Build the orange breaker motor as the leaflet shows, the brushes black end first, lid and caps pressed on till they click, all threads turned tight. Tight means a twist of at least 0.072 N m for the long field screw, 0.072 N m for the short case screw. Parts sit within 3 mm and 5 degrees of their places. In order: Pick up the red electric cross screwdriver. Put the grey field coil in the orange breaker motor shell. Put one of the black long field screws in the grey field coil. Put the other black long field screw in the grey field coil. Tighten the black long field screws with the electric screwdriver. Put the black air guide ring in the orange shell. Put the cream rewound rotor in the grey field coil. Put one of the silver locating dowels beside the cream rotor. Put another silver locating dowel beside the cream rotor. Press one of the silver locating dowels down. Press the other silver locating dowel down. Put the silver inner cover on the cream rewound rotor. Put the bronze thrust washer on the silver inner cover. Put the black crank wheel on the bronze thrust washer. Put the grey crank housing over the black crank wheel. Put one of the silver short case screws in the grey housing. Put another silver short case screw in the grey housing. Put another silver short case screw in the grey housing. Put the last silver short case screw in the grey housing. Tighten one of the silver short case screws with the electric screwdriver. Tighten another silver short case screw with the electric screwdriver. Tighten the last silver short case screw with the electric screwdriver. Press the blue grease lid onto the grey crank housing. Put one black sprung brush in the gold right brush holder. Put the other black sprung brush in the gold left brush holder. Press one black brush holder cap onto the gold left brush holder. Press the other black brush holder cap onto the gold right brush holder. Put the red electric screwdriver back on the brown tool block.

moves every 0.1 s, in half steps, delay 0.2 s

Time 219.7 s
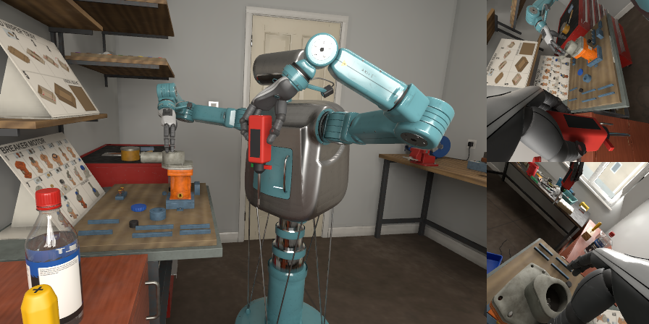C511 R434537511502600501517501402096t515488623i524606624m506606626e430508602 L509516416478593471580500440036t516479624i522428626m505428626e599504412

R502430515498478501500t500512501i500486501m500489500e499474491
R503436528498462501500t500513500i500488500m500489500e500478493
R503456538500450500500t500512500i500488500m500488500e500490496
R504478540500446500500t500513500i500489500m500488500
R503494538500446500500t500513500i500489500m500488500
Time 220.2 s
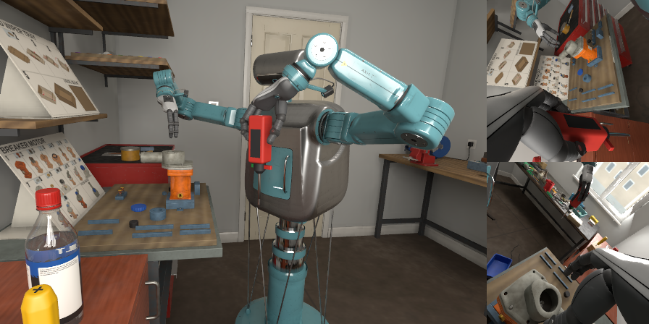C511 R434523516501600501543500410069t515504624i524586626m506591626e430503601 L509516416478593471580500440036t516479624i522428626m505428626e599504412

R503498538500444500500t500512500i500488500m500488500
R504500540500444500500t500510500i500488500m500488500
R504500540500444500500t500509500i500494500m500488500 Lt503473492
R504502540500446500500t500509500i500495500m500494500
R503504538500446500500t500503500m500494500e497500492
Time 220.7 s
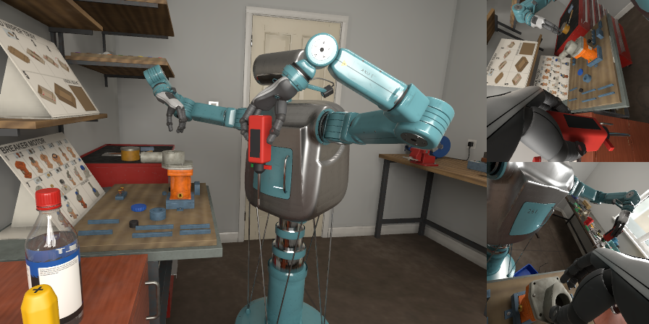C511 R435522527500600500582500442035t515521624i524569626m506572626e429505598 L509516416478593471580500440036t516479624i522428626m505428626e599504412

R503510538501444502500t500503500e497502492
R504516540501444502500t500503499i499497499m500497499e497504492
R504530540502446499500t501514497i499493498m500493497
R505548539502446499500t500501500i500499500m500499500
R503570531500456500500t501507498i500496499m500496499e503520517
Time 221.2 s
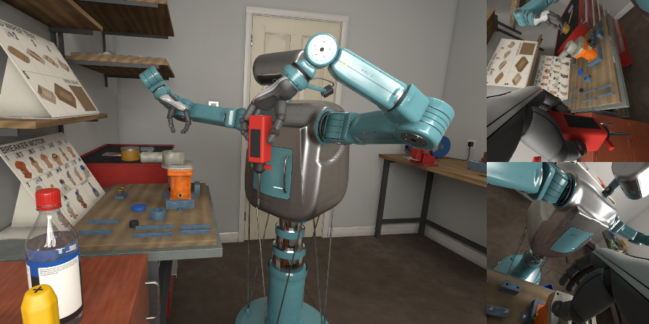C511 R436525538500600500599500490021t515529624i523564625m506565625e429507597 L509516416478593471580500440036t517479624i522428626m505428626e599504412

R500590519500474500500t499494501i500504501m500503501e506524525
R501604509500488500500t500496501e505530520
R500608504500494500500i500504501e505534516
R500608504501496502500t500498501m500502501e505532511
R500606504501496502500
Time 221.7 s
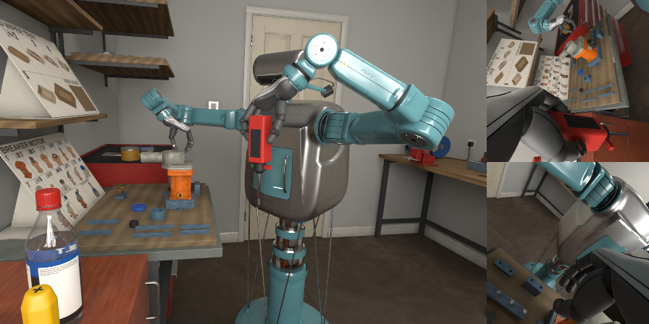C511 R437550543501600500599499513023t515528624i523566625m506565625e430514601 L509516416478593471580500440036t517479624i522428626m505428626e599504412

R499596503498496501500
R499586503498496501500
R501572502
R501558502500498500500
R501540502
